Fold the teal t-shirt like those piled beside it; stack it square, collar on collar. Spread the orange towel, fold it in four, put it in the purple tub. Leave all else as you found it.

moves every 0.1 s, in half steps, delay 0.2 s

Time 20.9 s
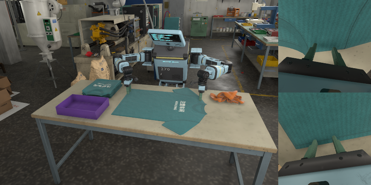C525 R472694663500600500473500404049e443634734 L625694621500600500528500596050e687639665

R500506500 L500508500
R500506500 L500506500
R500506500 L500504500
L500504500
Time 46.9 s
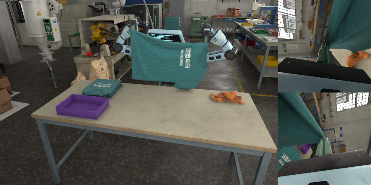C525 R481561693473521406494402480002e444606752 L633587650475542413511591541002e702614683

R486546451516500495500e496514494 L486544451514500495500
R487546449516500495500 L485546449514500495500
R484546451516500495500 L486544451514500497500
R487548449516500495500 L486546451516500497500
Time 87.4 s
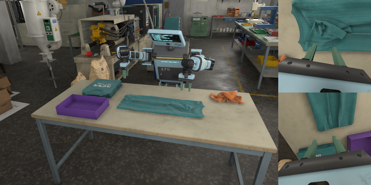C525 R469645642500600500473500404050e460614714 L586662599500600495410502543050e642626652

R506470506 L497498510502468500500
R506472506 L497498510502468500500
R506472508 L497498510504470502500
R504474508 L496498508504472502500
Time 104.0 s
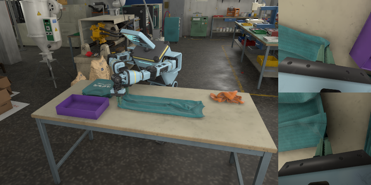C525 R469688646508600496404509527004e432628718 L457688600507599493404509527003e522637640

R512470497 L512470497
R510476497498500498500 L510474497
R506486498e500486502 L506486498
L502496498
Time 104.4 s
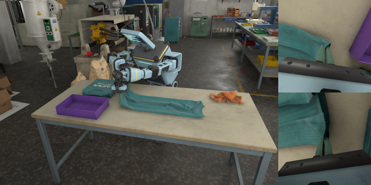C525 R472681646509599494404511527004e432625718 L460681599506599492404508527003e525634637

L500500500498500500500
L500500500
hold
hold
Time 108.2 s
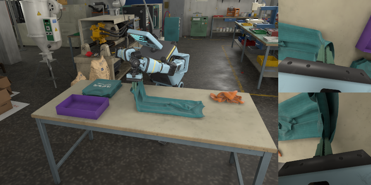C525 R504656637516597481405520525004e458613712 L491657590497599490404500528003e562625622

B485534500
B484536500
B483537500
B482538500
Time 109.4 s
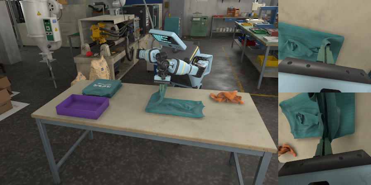C525 R555656622516597481405520525004e510613698 L542657575497599490404500528003e614625608

B485534500
B486532500
B486531500
B487529500
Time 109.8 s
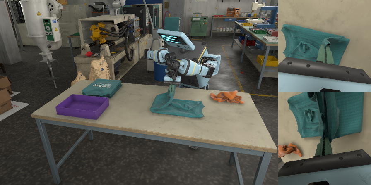C525 R572656617516597481405520525004e525613693 L559656570497599490404500528003e630625603

R500500500 B488526500
B489523500
B490521500
B492518500
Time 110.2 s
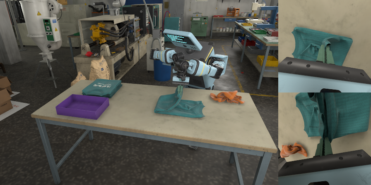C525 R585656613516597481405520524004e538613689 L572656567497599490404499528003e643625599

B493515500
B495512500
B496509500
B497506500
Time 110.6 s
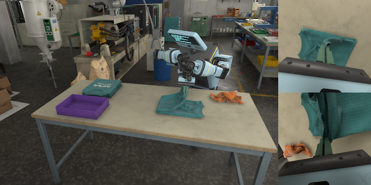C525 R593656611516597481405520525004e545613687 L580656564497599490404499528003e650625597

hold
hold
hold
hold
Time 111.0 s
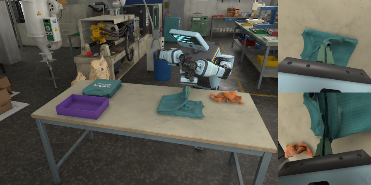C525 R595656611516597481405520525004e547613687 L582656564497599490404499528003e652625597

hold
hold
hold
hold
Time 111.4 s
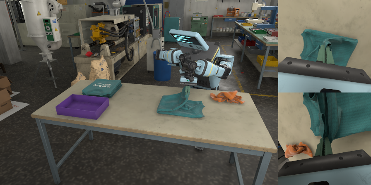C525 R595656611516597481405520525004e547613687 L582656564497599490404500528003e651625597

hold
R508510496498500498500 L508510496
R518520493496500498500 L516520493
R522528491494498496500 L522526491
R524530491494498496500 L524528491
R524532491492498496500 L524532491
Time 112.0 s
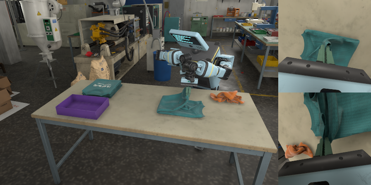C525 R597659610517596480405522524004e547615686 L584659563497599490404500528003e655627595

R527534489492498494500 L525534489
R527536489492498494500 L527536489
R527536489494498496500 L527536489
R527536489494498496500 L527536489
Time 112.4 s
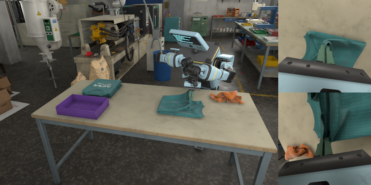C525 R603666608521594475406527521004e547621684 L590667561497599490404500528003e662632592

R527538489494500494500e506516492 L527538489
R525538489e511518491 L525538489
R522536491496498496500e509522490 L522538491
R522536491496498496500 L522536491
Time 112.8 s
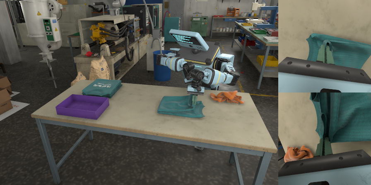C525 R609676605525593471407531519004e549625682 L596676558497599490404500528003e668637590

R520534491496498496500 L520532491
R518532493496500496500 L518530493
R514524493 L514526493e514504497
R508514496498500498500 L508514496
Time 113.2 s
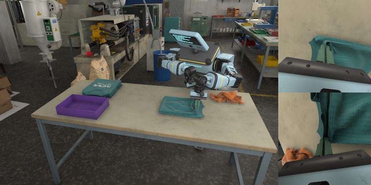C525 R613683603527591469407534517004e550630681 L600682557497599490404500528003e673641589

hold
L500500500500498500500
hold
hold
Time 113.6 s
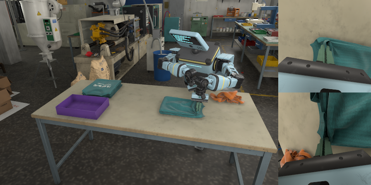C525 R615685603528590468408535517004e551631680 L602685556497599490404500528003e674641589

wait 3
R504506500 L502508500
R506514498 L506514498
R508518498 L508518496
R508518498 L506520496
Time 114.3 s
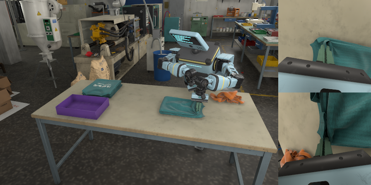C525 R615686603528590468408535517004e551632680 L602686556497599490404500527003e675641589

R506518498500498500500 L506520496
R504516498 L506518496
R504508498
R502502500 L500502500498502498500
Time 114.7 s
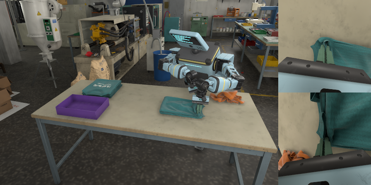C525 R617690602528591468408535517004e552634679 L603690555497599490404500527003e676643589

L500500500
L500502500500500500500
R500500500500500500527 L500502500500498500528
R502496498 L504498500
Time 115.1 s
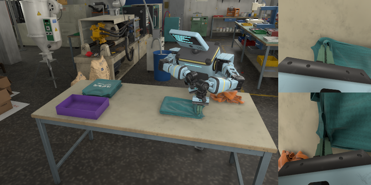C525 R617690602528591468408535517004e552634679 L604691555498599489404501528003e676644589

R506488498502502500531 L508492498502500500532
R506480498 L510482497
R506472498502500500508 L508474496502500500508
R502466500e506474498 L506466498500500500500
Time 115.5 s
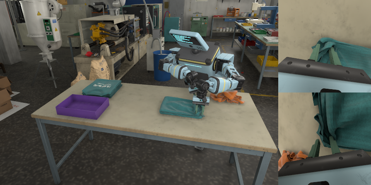C525 R618688602528591469408534518041e554633679 L605689555497600490404500527041e677643589

R498464504504500500504 L504460500500500500504
R494464504506500500500 L500460500
R494466504506500502500 L498462500
R490466505506502504500 L496466502
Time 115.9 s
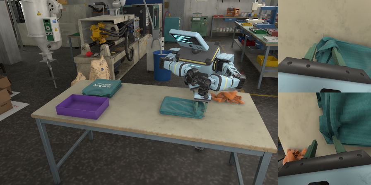C525 R618681602528592471408534518051e554628679 L606682555497600491404500527050e677639589

R486468509506502504504 L492468504500500500505
R482470509508502504500 L484468505
R476472509508500506500 L478470509
R471474511506500506500 L473472511
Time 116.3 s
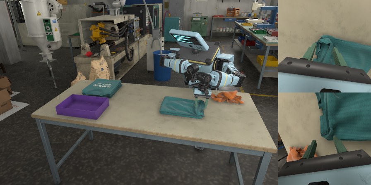C525 R615674604525593475407531521055e555624679 L605675555497600491404500527055e675636589

R469476512506502506504 L469474510500500500504
R469478514506502506500 L465478512
R467482514506500504500 L463482514
R467484512506500504500 L465484512e471482511
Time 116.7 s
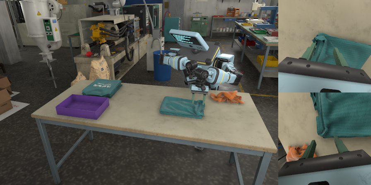C525 R609668606520596479406525523059e553620681 L598669557497600491404500527059e667633590

R467486510506502504500 L467486510
R478492509 L476490509
R490498503502500502503
Re504492500
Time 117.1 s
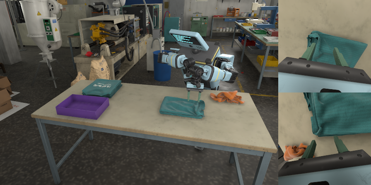C525 R602665609517597483405521525059e550619683 L590665560497600491404500527059e661630592

R502500500500500500500
hold
hold
hold
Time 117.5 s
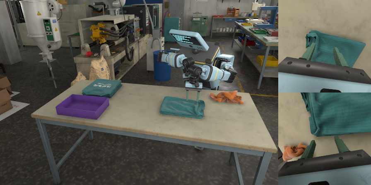C525 R601665609517597483405521525062e550618683 L590665560497600491404500527059e661630593

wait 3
B501499500
B503494500
B506487500
B509480500
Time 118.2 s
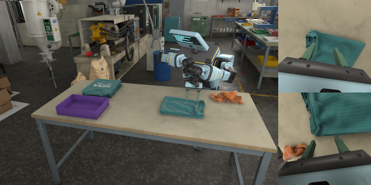C525 R601665609517597483405521525062e549618683 L590665560497600491404500527059e660630593

B511475500
B513471500
B515468500
B516466501
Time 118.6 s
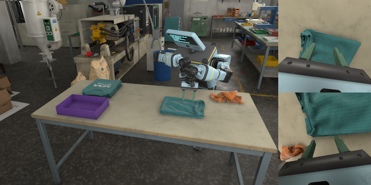C525 R591665612517597483405521525062e539618687 L580665563497600491404500527059e649630596

B517465501
B516467500
B515468500
B513471500
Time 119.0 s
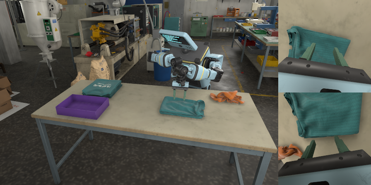C525 R575665616517597483405521525062e522618691 L564665567497600491404500527059e633630600

B511475500
B509481500
B506487500
B503493500
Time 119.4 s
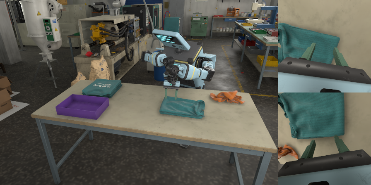C525 R562665620517597483405521524062e511618694 L551665571497600491404500527059e621630604

hold
hold
hold
hold
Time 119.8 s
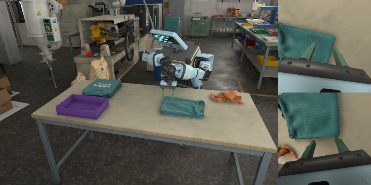C525 R560665621517597483405521524062e509618695 L549665572497600491404500527059e619630604

hold
hold
hold
R488510499502500500494 L488510505500500496497
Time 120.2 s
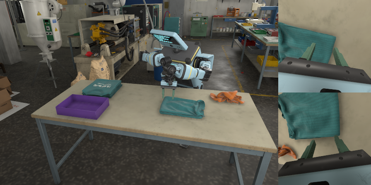C525 R560665621517597483405521525062e509618695 L549665572497600491404500527059e620630604

R476520501506500498488 L475520511499500490491
R470528500508500496500 L467528512499500488500
R470532500508500498494 L467530512499498488494
R474536499506500498500 L473536511499498486500
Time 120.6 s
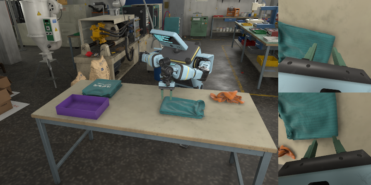C525 R556669621518597487406521525050e508620695 L545669574503599490404505527050e613631607

R478540499506500498500 L475538511499500486500
R480542499506500498500 L478540507499500488500
R484542499506500498500 L480542505499500490500
R488540497504500498500 L486540503498500492500
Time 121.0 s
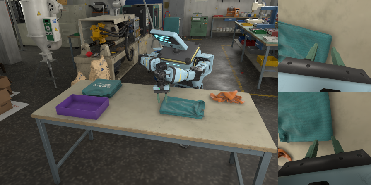C525 R551677621519598492406521526044e506626694 L539677576513599490405515526044e601633612

R492536498504500500500e502516498 L490536503498500492500
R496520500502500500500e502502498 L494522502
hold
hold
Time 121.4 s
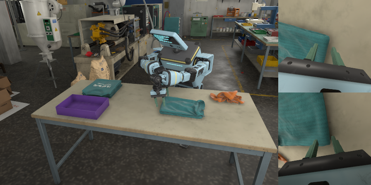C525 R549684620520598495406521527044e506630694 L537684576519598489406521526044e595636616

hold
R500512500 L502510498
R502524500 L502522498
R502532500 L504530498502498500500
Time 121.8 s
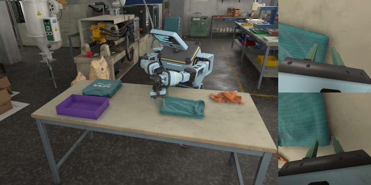C525 R549685620520598494406521527044e506630694 L537685576518598489406521526044e595637616

R502532500 L504532496
R504530502 L506530496
R504526502 L504526498
R502514500 L502514498
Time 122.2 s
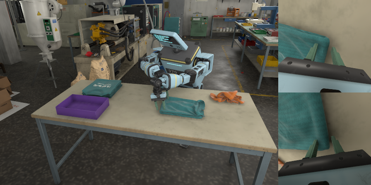C525 R550692621520598495406521527044e506634694 L538692576519598490405521525044e596640616

R500506500 L500506500
hold
R500500500
hold
